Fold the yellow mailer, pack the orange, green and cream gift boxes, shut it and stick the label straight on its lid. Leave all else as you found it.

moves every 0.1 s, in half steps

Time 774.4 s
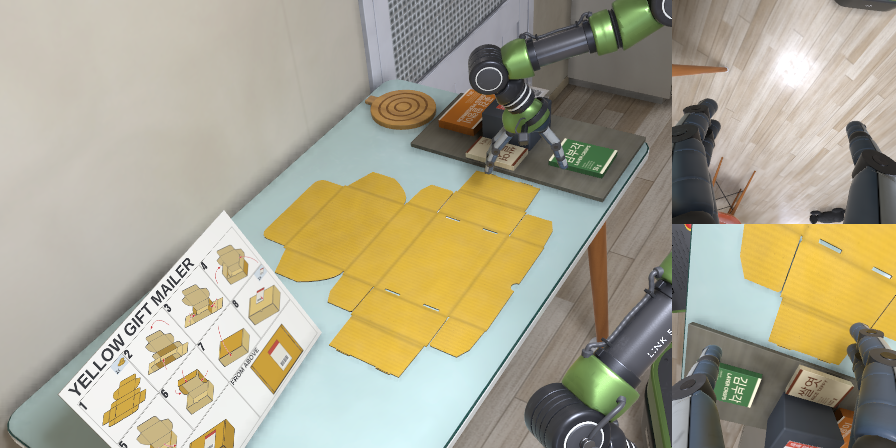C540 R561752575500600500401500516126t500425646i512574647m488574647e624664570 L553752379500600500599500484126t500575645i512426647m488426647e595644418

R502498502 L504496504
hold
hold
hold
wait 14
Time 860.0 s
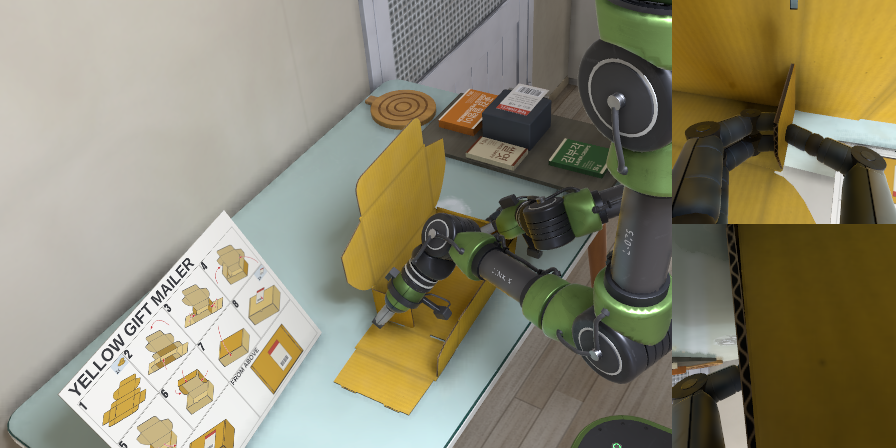C540 R529766543432560542442491419007t500489623i512512626m488513627e638700507 L486766500469583546435517426000t500508628i512494629m488494630e562701417

R504514502497496464500t500509497i500494500
R504512502498498474500
Rt500509497i500493499m500488496
R502510502
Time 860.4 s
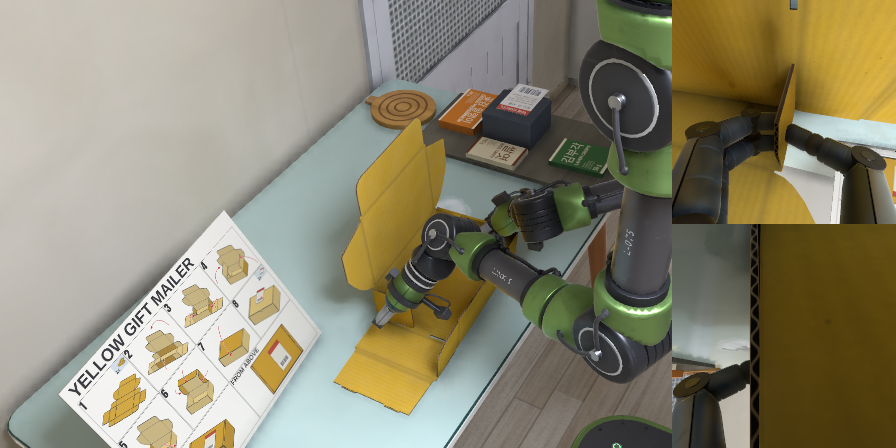C540 R530767543440570540443498418004t500490624i512511628m488512627e635700507 L486766500469583546435517426000t500508628i512494629m488494630e562701417

Rt500507498m500489497
Rt500506499i500496499m500490497
Rt500505499m500491497
Rt500504499i500497499 Li500514489m500512490
Rt500503500i500499500m500493497 Lt500491496i500511492m500510493
Rt500502500 Lt500497499i500504498m500504498
Rt500502500 Lt500501500i500499500m500499500
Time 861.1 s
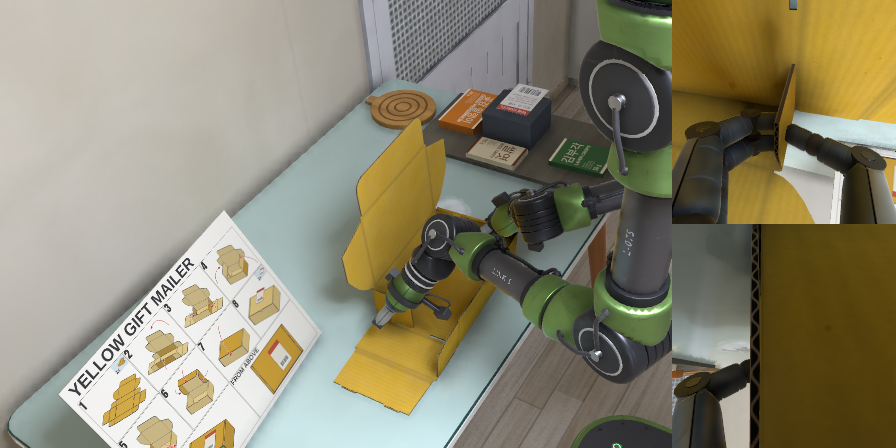C540 R530767543440570540443498418005t500489626i512512628m488512628e635700507 L486766500469583546435517426000t500508628i512493629m488494630e562701417

Ri500500501m500494498 Lt500502500i500498500m500498500
Rt500502500 Lt500503500i500497500m500497500
Lt500504500i500496499m500497500
Rt500503500i500498500m500493498 Lt500511500i500490500m500489500
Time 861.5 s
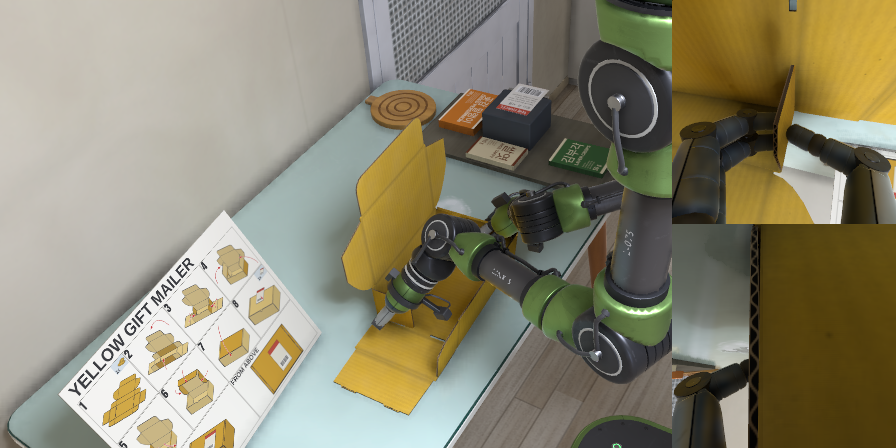C540 R530768543441570540443498418006t500489626i512512629m488512628e635700507 L486766500469583546435517426003t500511628i512491629m488491630e562701417

Lt500510501i500491501
Ri500499500 Lt500507501
Rt500502500m500495499 Lt500502501
Rt500501500 L502492500
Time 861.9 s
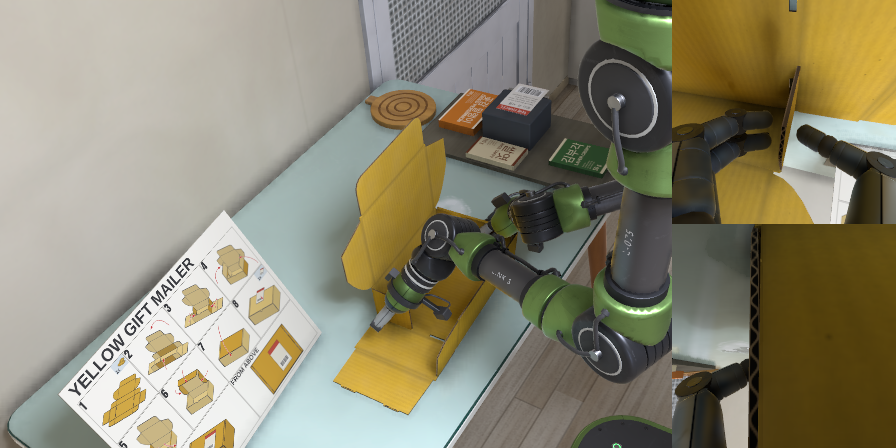C540 R530768543441570540443498418006t500489627i512512630m488511628e635700507 L486766500469583547435517426022t500520629i512482630m488481630e562701417

Ri500501500m500496499 L512456495506494499500
L525418494512488497500
Rt500501500i500501501 L544408522513490493500t500497499i500502500m500502500
Rt500500501i500499499 L560424559507498487500t500496500i500503501m500503501
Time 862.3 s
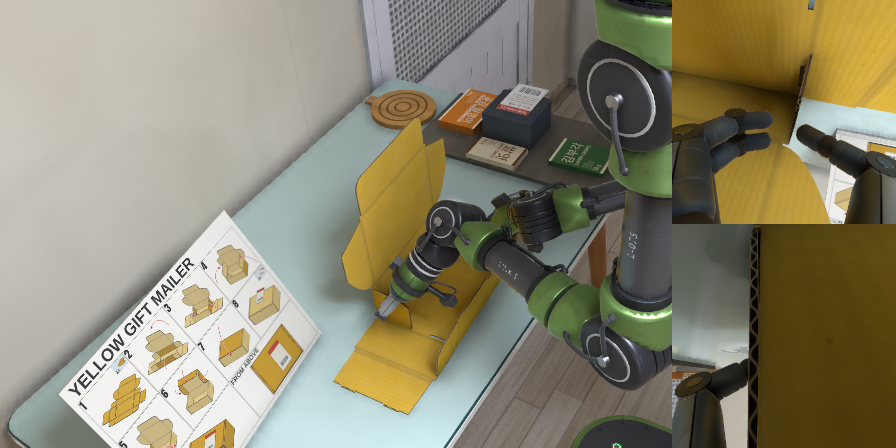C540 R530768543441570540443498418007t500489628i512513630m488511629e635700507 L489756500468581549439522424022t500520630i512481630m488481630e564701413

Rm500497499 L569448594500506482500t500497499i500502500m500502500
Rt500501500i500498499m500496499 L573464612496508480500t500493496i500505498m500505498
L574474618492508477500t500499500i500501500m500501500
Rm500497499 L576480617488506477500t500495498i500504499m500504499
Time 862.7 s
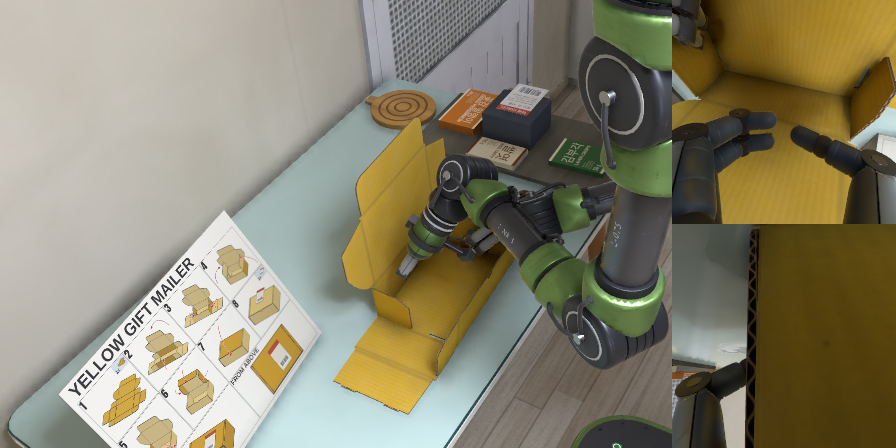C540 R530768543441570540443498418007t500488629i512512629m488511629e634700507 L501748517478584549439528425012t500514627i512485630m488485629e559700424

R502500500500500500500 L575490615479506474500t500500502i500502501m500502501
Rt500501500i500500501m500498500 L575502613473504472500t500497502i500504501m500504501
L566516604461504472500t500497502i500504501m500504501
L557526593453502470500t500496501i500505500m500505500
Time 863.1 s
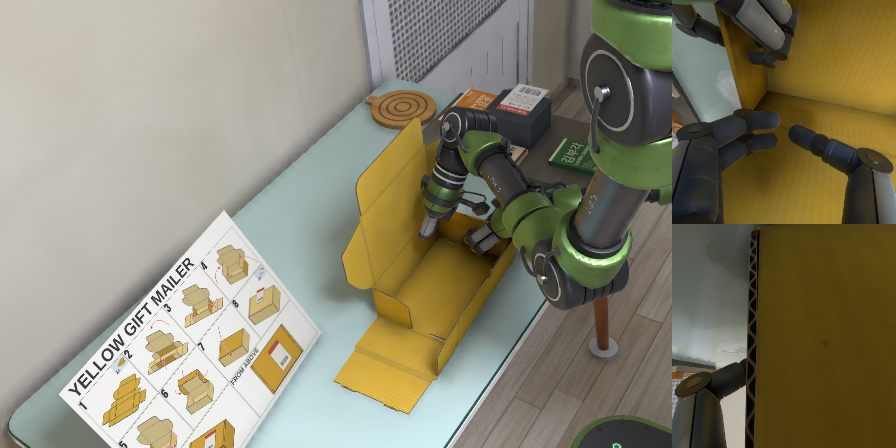C540 R530768543441570540443498418007t500488629i512512630m488511629e634700507 L514749536493593536442526423007t500512629i512488631m488488631e553695447

Rt500500499m500498500 L543530568450500477500t500495500i500505500m500505500
Rt500499500i500501500m500499500 L526530538457498488500t500495500i500505500m500505500
L513532511468498499500t500496500i500505500m500505500
Rm500499500 L506532497t500497498i500503499m500503499
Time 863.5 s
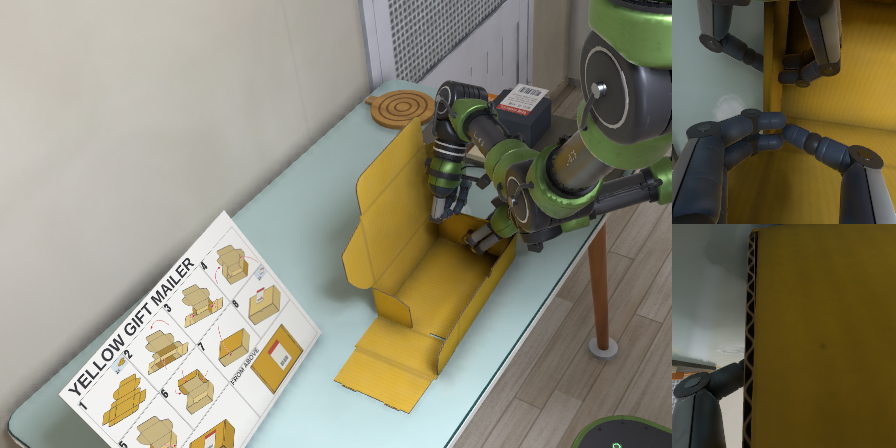C540 R530768544441570540443498418008t500487629i512512630m488511629e635700507 L519754545502599512444512418000t500507630i512493631m488493631e549682471

Rt500502500i500499500m500498500 L502532496t500491494i500507496m500507496
Rt500502499 L500530496t500486489i500511493m500511493
L500528496t500485489i500512493m500511493
L499532494t500491494i500507497m500507496
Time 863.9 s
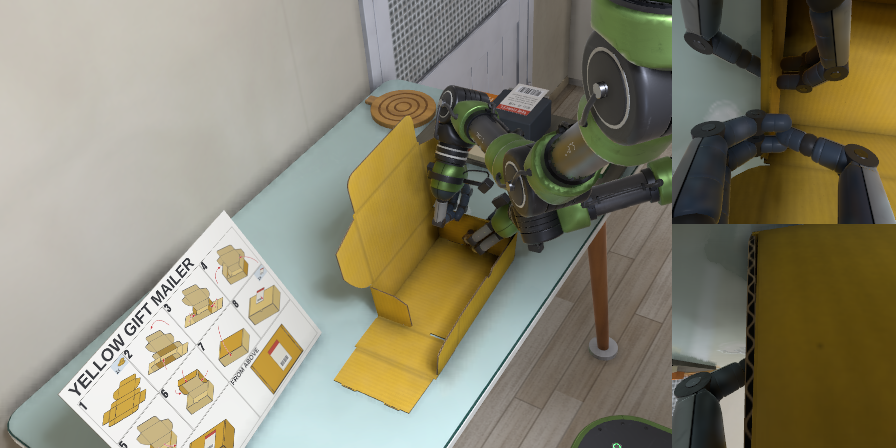C540 R530768543441570540443498418008t500487629i512512630m488511630e634700507 L520758545501600508444508418000t500501626i512498627m488498628e548680474

L497534492t500497498i500502500m500502499
Rt500501500 Lt500501501i500499503m500499502
Rm500499500 Lt500504502i500496504m500496503
R496500500t500501500m500501500 Li500496505m500496504
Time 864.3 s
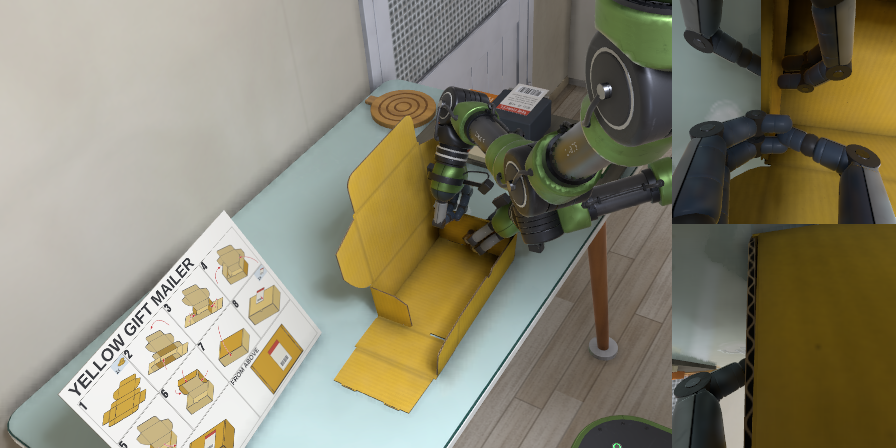C540 R530768543441570540443498418008t500486630i512512630m488511630e634700507 L520758545502600509444509418000t500503626i512498626m488497627e548680474

R496500498t500499500i500502500m500502500
R494500497t500497499i500504500m500503500
Rt500496499i500505500m500504500
Rt500496499i500505500m500505500 Lt500502502
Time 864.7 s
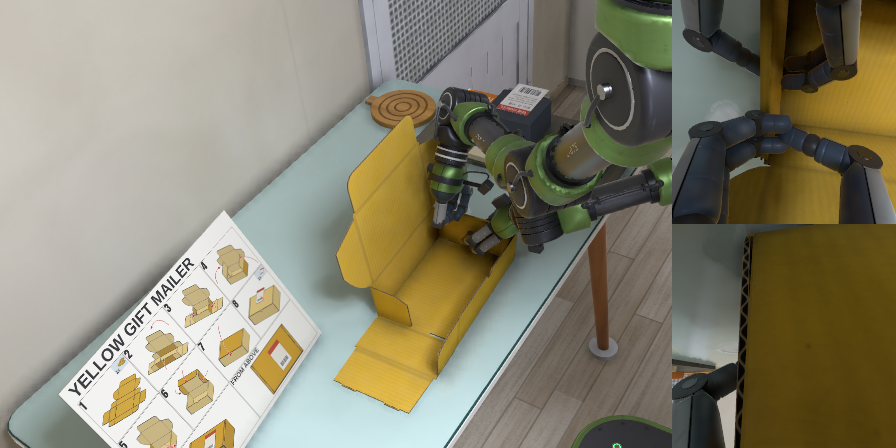C540 R530768543441570540443498418014t500483630i512515630m488514631e634700507 L520758545502600510444509418000t500504626i512498626m488497627e548680474

L497524492i500496505
Rt500498500m500502500 L497514492t500502501
Rt500499500m500501500 L497498492
L499484494
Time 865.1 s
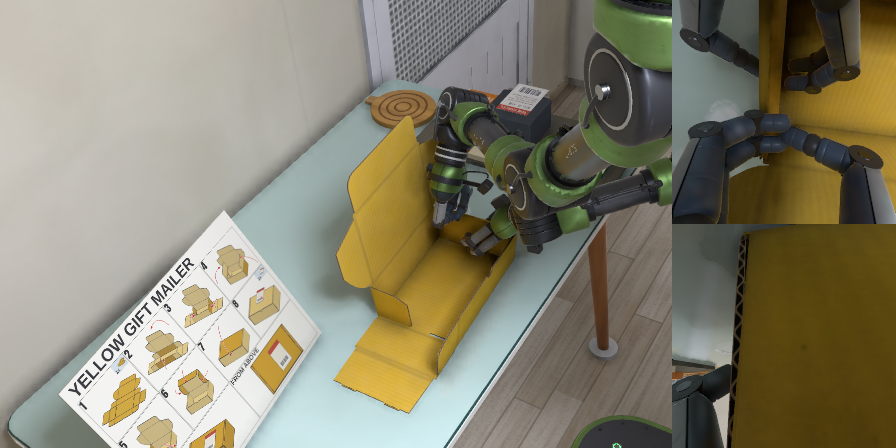C540 R530768543441570540443498418020t500481629i512518630m488517631e634700507 L520758545502600509444509418000t500505627i512496628m488496628e548681473

R500500498 L500476496i500497503
Lt500498499i500501500m500501499
Rt500501500 Lt500491494i500507496m500507496
Ri500499500 Lt500485489i500512492m500512492
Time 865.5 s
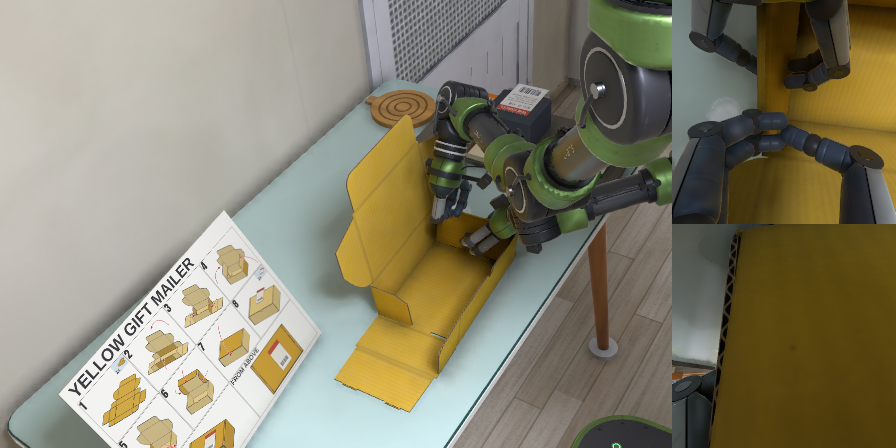C540 R529768543441570540443498418021t500480629i512519631m488517631e634700507 L520755545501600508444507417000t500504626i512495630m488495629e549681473

Lt500488491
L500498498t500494496i500506497m500506497
R500500500t500503499i500498499m500498499 Lt500499500i500502499m500502499
R502500502t500508495i500494497m500494497 Lt500503502i500499501m500499501
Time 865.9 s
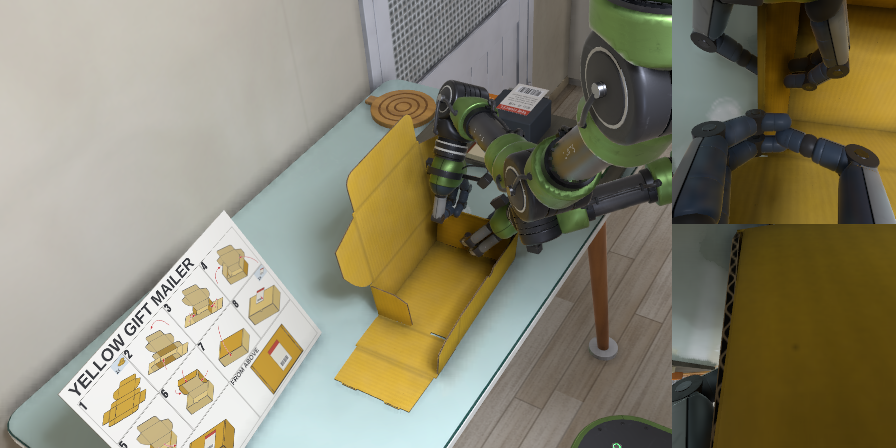C540 R529768543441570540443498418020t500481629i512519631m488517630e634700507 L520755545501600508444507417000t500502625i512497629m488497629e549681473

R504498504t500514492i500489495m500490495 Lt500505503i500496502m500496502
R507498505t500517489i500485493m500487494
R507498505i500488494 Li500498501
R505498506t500511494i500490496m500488495
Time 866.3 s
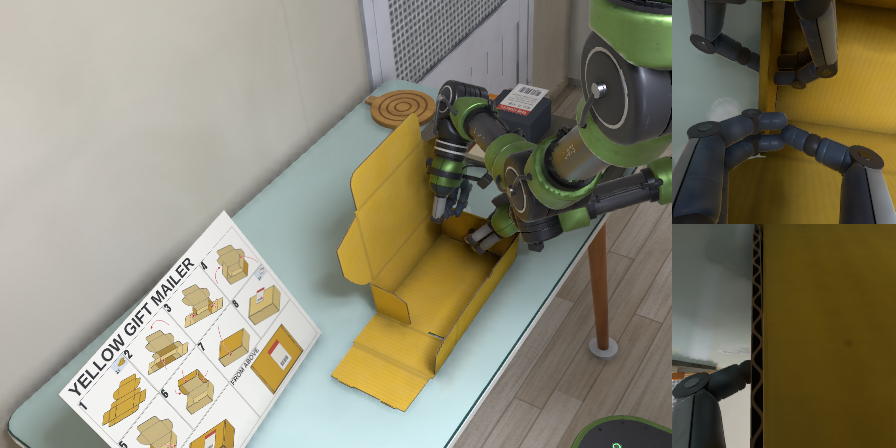C540 R530768544441570539443498418004t500490624i512511627m488511627e635700507 L520755545501600508444507417000t500506627i512494630m488494630e549681472

Ri500491497 Lt500494497i500505497m500505497
Rt500510495 Lt500488492i500510494m500510494
Rt500511494i500491496m500488494 Lt500485489i500513492m500513492
R502500498t500512494i500490496 Lt500491493i500508495m500508495
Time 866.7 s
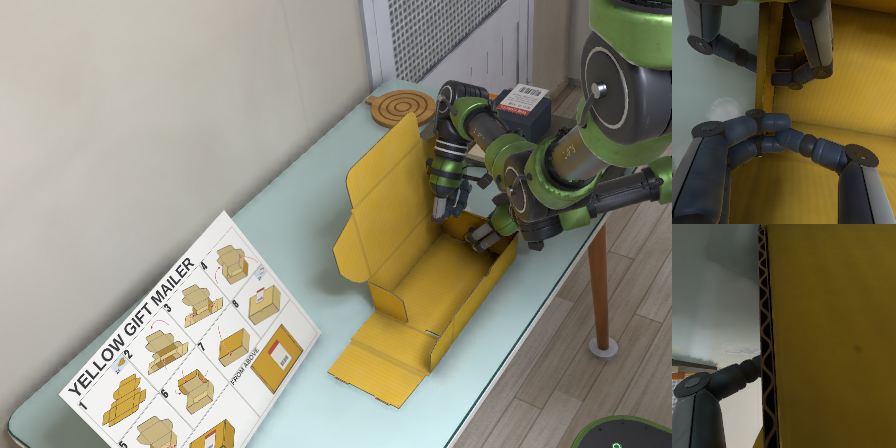C540 R530768545441570539443498418004t500490626i512510628m488510628e635700507 L520755545501600508444507417000t500501624i512498628m488498628e549681472

Lt500496498i500504498m500504498
Ri500490495m500487493 Lt500501501i500501500m500501500
Lt500504503i500497502m500497502
Rt500513493i500489494m500486492 Lt500505503i500497502m500497502
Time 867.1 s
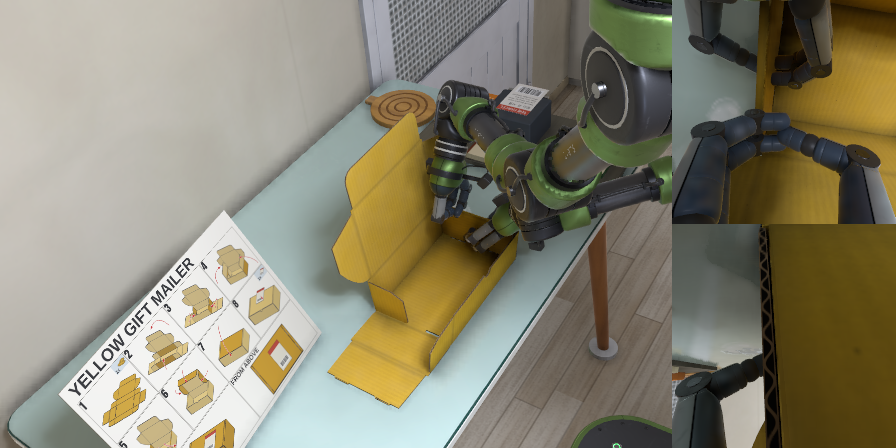C540 R531768545441570539443498418004t500490626i512510629m488510629e635700507 L520755545501600508444507417000t500503626i512496630m488496630e549681473

L504500502500504500500i500497501m500497501
L509502509500508500500
L509508511500510500500t500501500i500499500m500499500
L507516507t500494496i500505497m500505497
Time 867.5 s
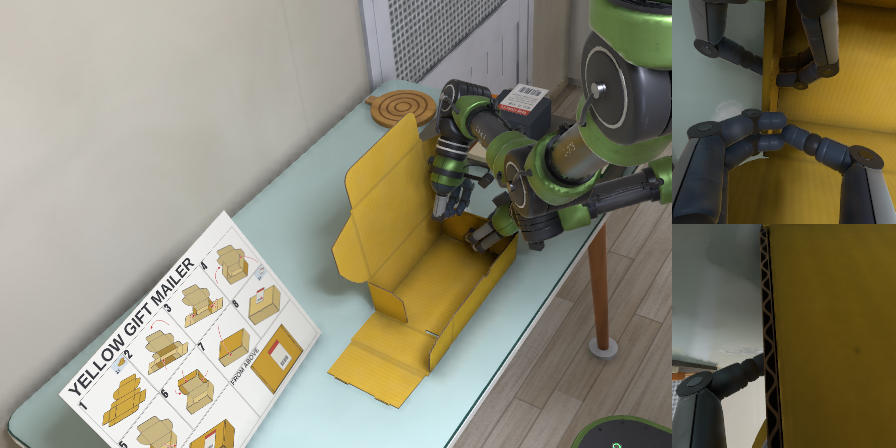C540 R531768545441570539443498418004t500490627i512510629m488510630e635700507 L521756546502600507441507420000t500506628i512494631m488494630e549680474

Rm500485490 L504524502500504500500t500487490i500511493m500510493
R500500498 L502526498t500485488i500513491m500513491
R500500498 L502526496t500491493i500508495m500508495
R500500500 L499530494t500497499i500503500m500504499
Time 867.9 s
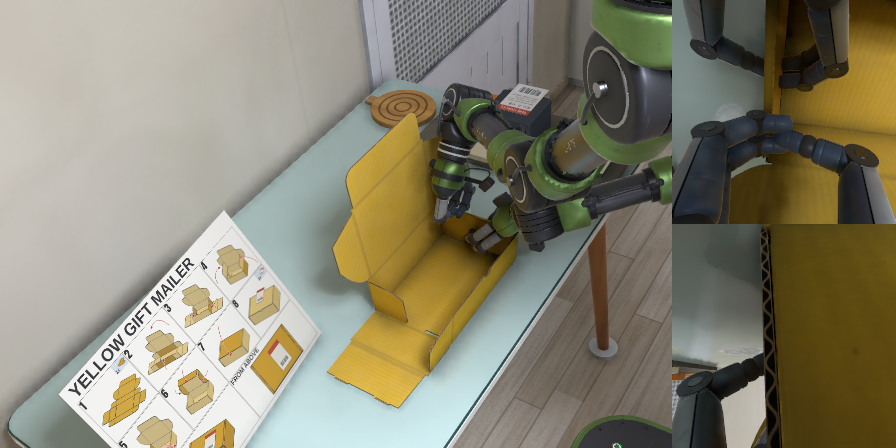C540 R531769544441570540443498418004t500490627i512510629m488510630e635700507 L521758547502600508440508421000t500500623i512499625m488498626e549679475

L499530494t500501502i500499503m500500502
Lt500505504i500496505m500496504
Lt500505504i500495505m500495504
R498500498 Lt500504503i500495505
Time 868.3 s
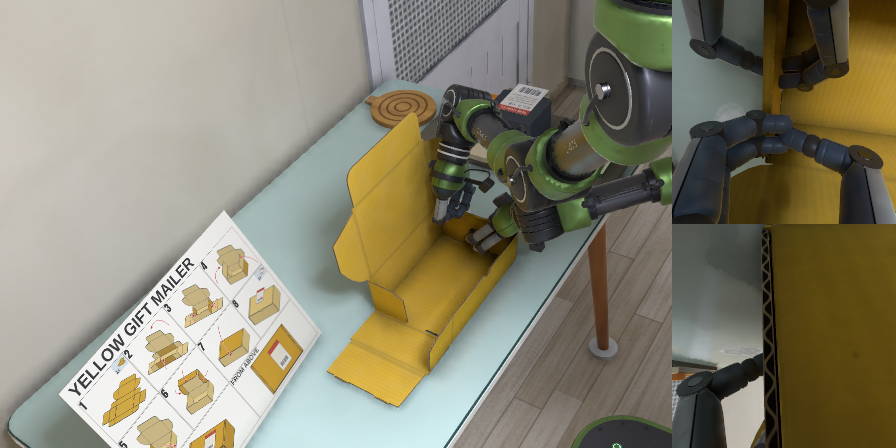C540 R531769545441570540443498418004t500490627i512511630m488510630e635700507 L521758547502600509440508421000t500504625i512498626m488498627e549679475

Li500495505
Lt500503502m500495504
Rt500512493m500485488
Li500494505
Rt500506497i500494497m500492495 L499528494
R498500496t500501500i500499500m500499500 L499530494
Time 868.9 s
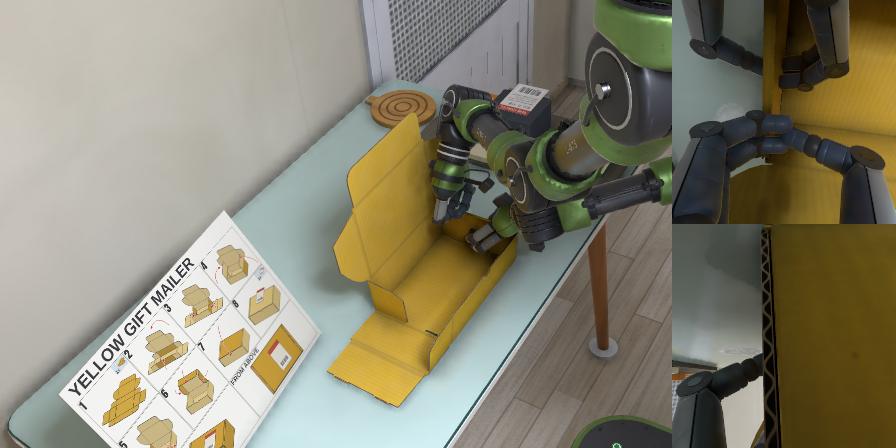C540 R531769544441570540443498418004t500490627i512511630m488510630e635700507 L521758547502600509440509421000t500505625i512498625m488498627e549679475

Rt500499500i500501500m500501500
Rt500498500i500502500m500502500 Lt500503502
R496502498t500500499i500501499
R496502496t500500499i500502500m500502500
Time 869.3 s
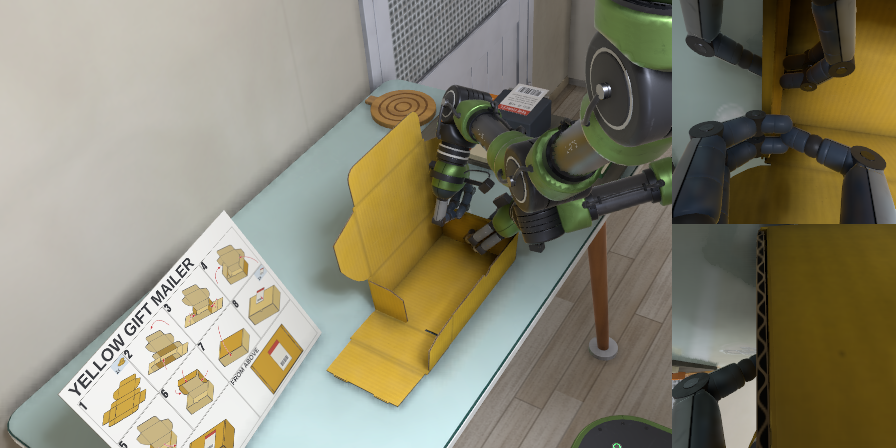C540 R531769544441570540443498418009t500486628i512512630m488512630e635700507 L521759547502600509440509421000t500506626i512498625m488498626e549679475

R496502496t500496500i500505500m500506500
R495502494t500495500
R496502496t500494501i500504500 Lt500501501
hold
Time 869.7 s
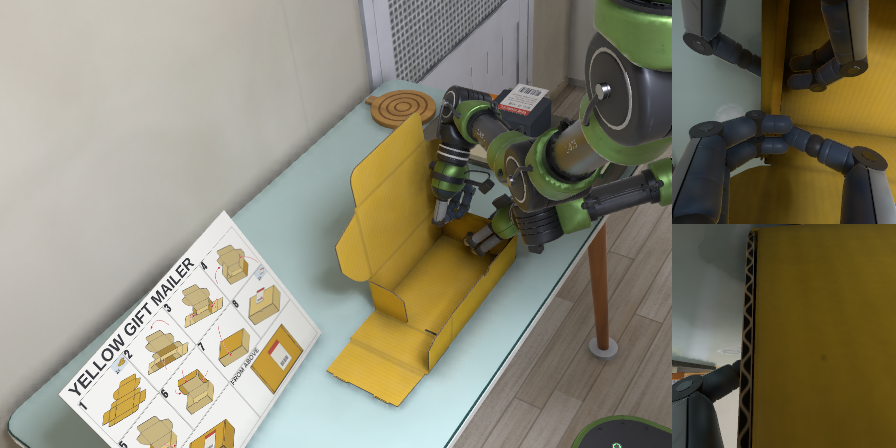C540 R530769543440570540443498418019t500481628i512516630m488517630e634700507 L521759547502600509440509421000t500507626i512498625m488498626e549679476

Rt500497502i500502501m500501501
Rt500500501
Rt500502500 Lt500500501
Li500495506
hold
Lm500496505
R496502502 Lm500496504
hold
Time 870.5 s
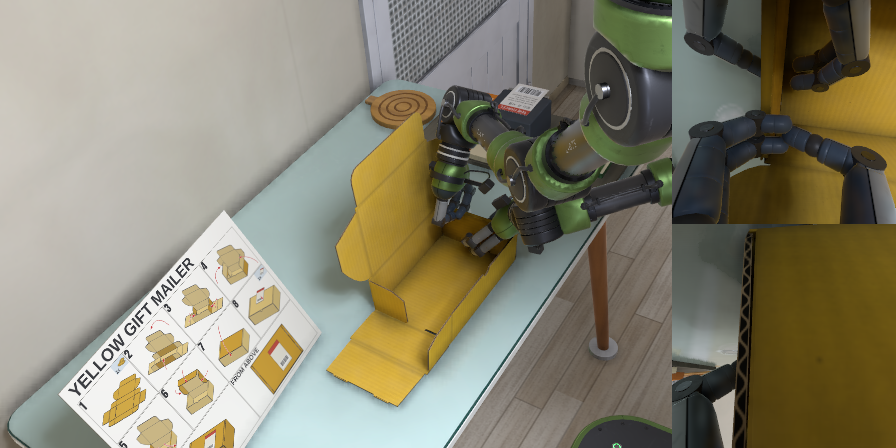C540 R530769543441570540443498418021t500480629i512518631m488518631e634700507 L521759547502600509440509421000t500507627i512498625m488498626e549679476

hold
R498502502
hold
Lt500499500m500497504
L499522494i500496505
L502510496
L504496500496502500500t500500501
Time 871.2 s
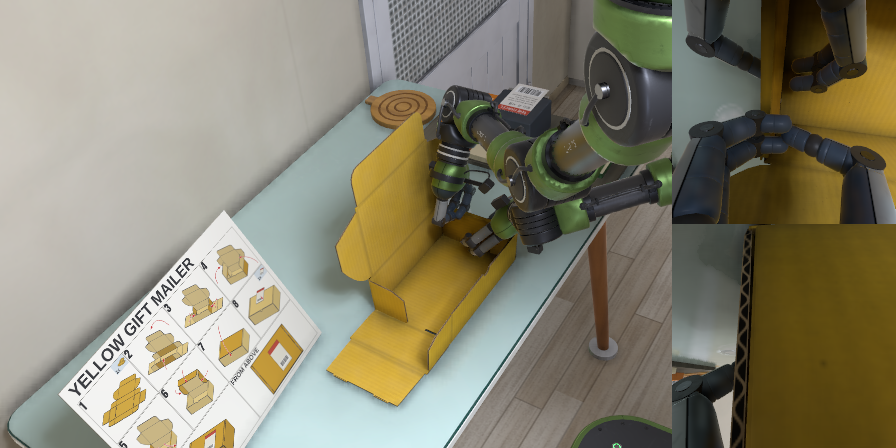C540 R530769544441570540443498418021t500481629i512518631m488518631e634700507 L521759547502600509440508421000t500507627i512498626m488497627e549679475

L506482499i500496505
L506472499
L504472498t500499500i500498502m500499501
Lt500493496i500505498m500505498
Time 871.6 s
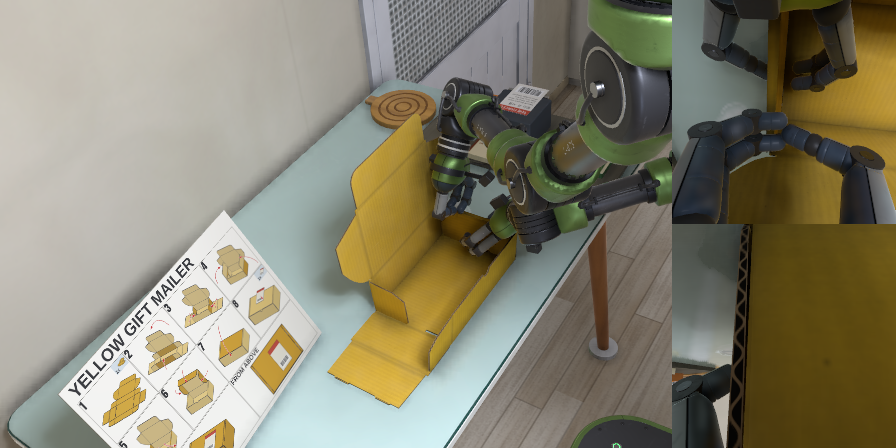C540 R529769544441570540443498418020t500481629i512518631m488518631e634700507 L522755547502600507439507421000t500506628i512494630m488495630e549680475

Lt500487491i500510494m500510494
Lt500485488i500513492m500512492
Lt500490493i500508495m500508495
L500498500502500500500t500496498i500504498m500504498
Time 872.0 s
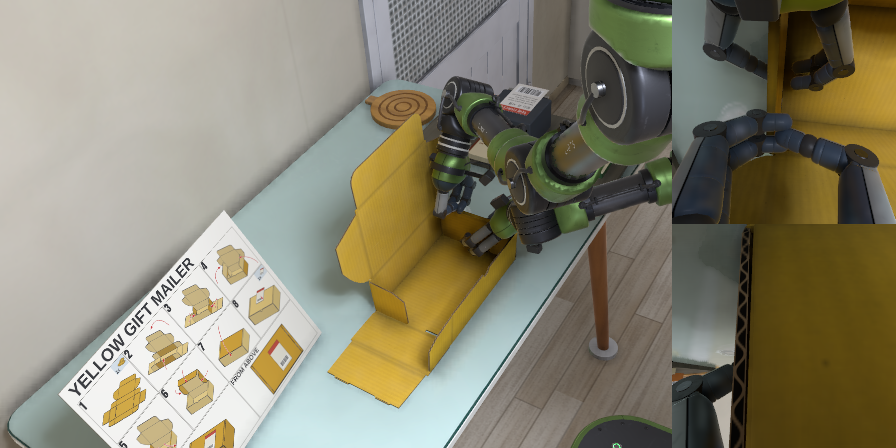C540 R530769544441570540443498418020t500481629i512518631m488518631e634700507 L522755547502600507439507421000t500501624i512498628m488498628e549680475

L500488498512498497500t500500501i500501500m500501500
R502500498498500500500t500498500i500502500m500503500 L497474494524498494500t500502501i500498501m500499501
R506498499490496497500 L500454482540502494500t500504501i500497501m500497501
R510496501481494494500t500496501i500504500m500504500 L503436468550506495500t500507502i500494501m500495501
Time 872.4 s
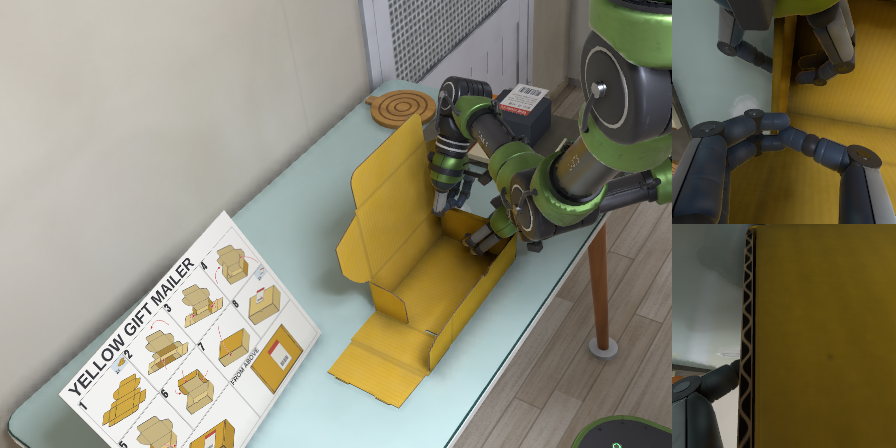C540 R530769544441572537444496417024t500479629i512520631m488520631e634700507 L521750547505597522439521423000t500504626i512496630m488496630e550685467

R512494503473490493500i500504500m500503500 L507424449554510495500t500516503i500486502m500486502
R512492503471490493500t500497500 L506422433550510495500t500509502i500493501m500493501
R508494501479492494500 L500440414539508492500t500513502i500488501m500488501
R504488500487496493500i500500499 L495466402529504491500t500504501i500495500m500495500
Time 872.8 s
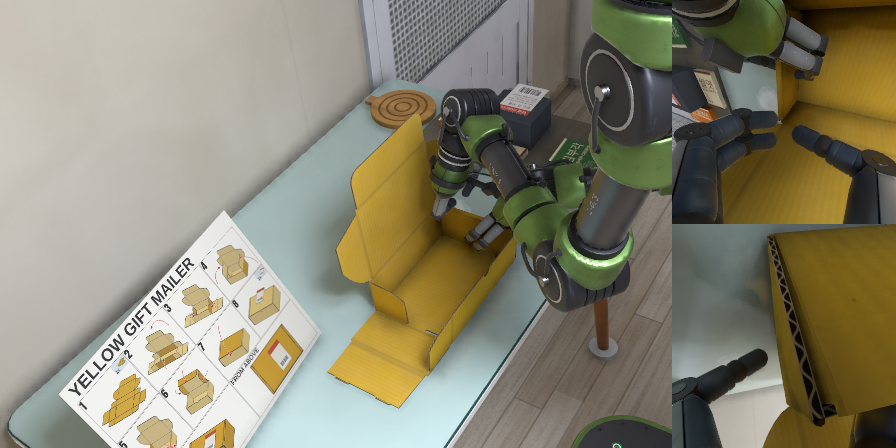C540 R532768544443579522448486416030t500476630i512523631m488522631e637700505 L522737536510587548437542435016t500518629i512484631m488485631e554696443

R502454496486500481500 L488488393519502490500t500511501i500489500m500488500
R499414492477500466500t500504500i500496500m500497500 L485500389515500489500t500504500i500496499m500495499
R479388492462496463500t500504499i500498500m500497499 L483504387511498489500t500510500i500490500m500490500
R457390490457492470500t500503500i500497500m500496499 L483506389511496487500t500503500i500496500m500496500
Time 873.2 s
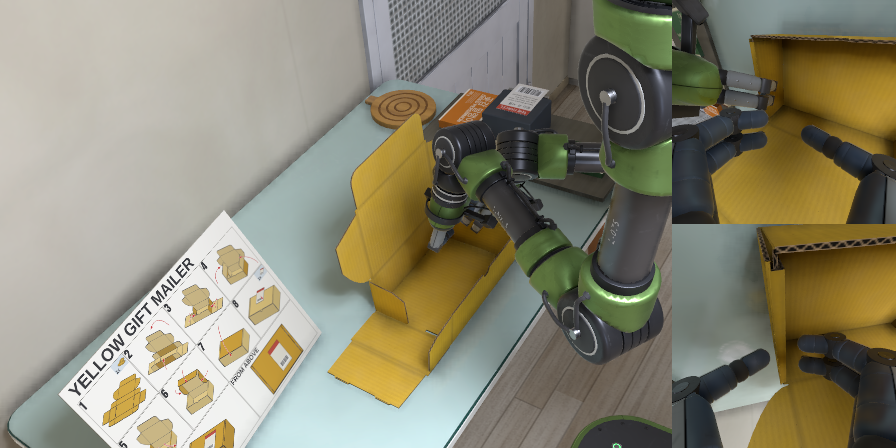C540 R531755543457590509446483418025t500479629i512520631m488520631e632700506 L520737517515582555440552439033t500526629i512476631m488476631e559700424

R435430468464494479500t500505500i500495500m500495500 L485506389509494489500t500509500i500490500m500491500
R426480443478498484500m500495500 L486506391509492489500t500503500i500497499m500496499
R440542439492502479500t500505500i500495500m500495500 L485506389509488489500t500509506i500491505m500490505
R460586456501504470500t500505500i500495500m500495500 L485506389509484489500t500503500i500497500m500496500
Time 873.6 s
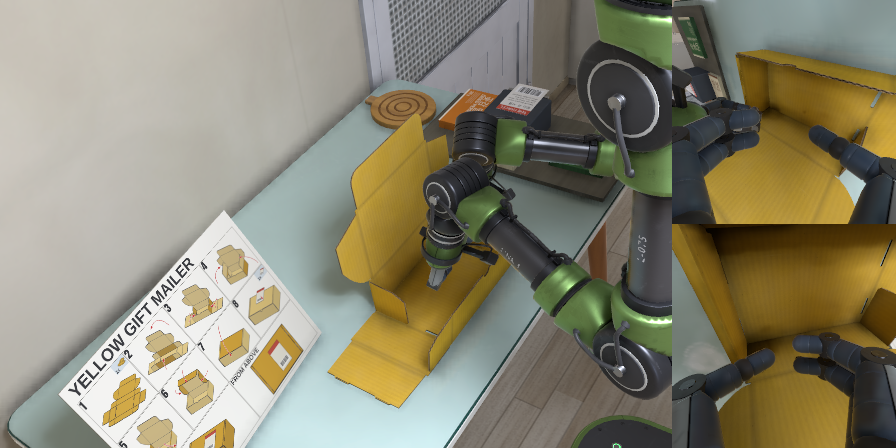C540 R521752536466594497445478420016t500483629i512516631m488516630e615700509 L517738501518578560446559440045t500532630i512470632m488470631e567700410

R480614478505504463500t500505500i500495500m500495500 L485506389509482487500t500509509i500492509m500492509
R489620493506504461500t500505500i500495500m500495500 L488510391509478487500t500505505i500494505m500495505
R496598500505504469500t500505500i500495500m500495500 L486518395507476487500t500508512i500490512m500491512
R500574502504502478500t500505500i500495500m500495500 L489532403507474485500t500503504i500496504m500497504
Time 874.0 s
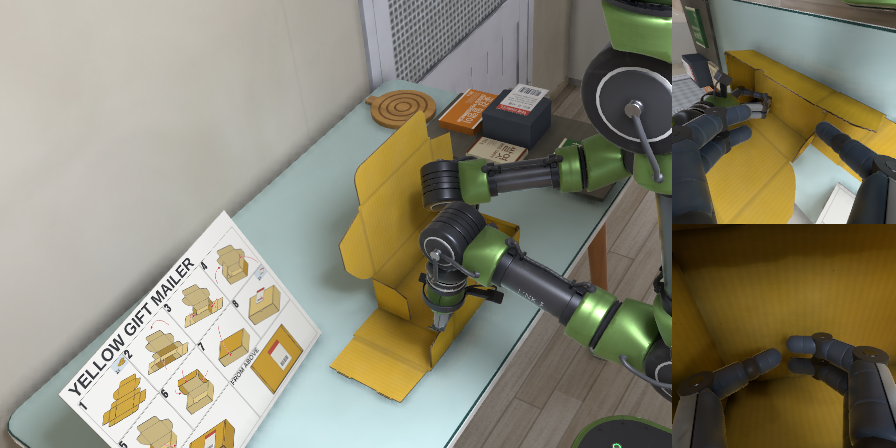C540 R518773533489599501439494421003t500490629i512510631m488509631e599697510 L514740480515573567460567437066t500541641i512459642m488459642e580698403

R500548502503502488500t500505500i500495500m500495500 L489556429504480480500t500505506i500496506m500496506
R502536500501500492500t500505500i500495500m500495500 L492582457504488476500i500498503m500498503
R502526500t500503499i500498499m500498499 L492600483503496472500t500503503
R504528498t500507496i500494497m500493496 L490602497503500472500
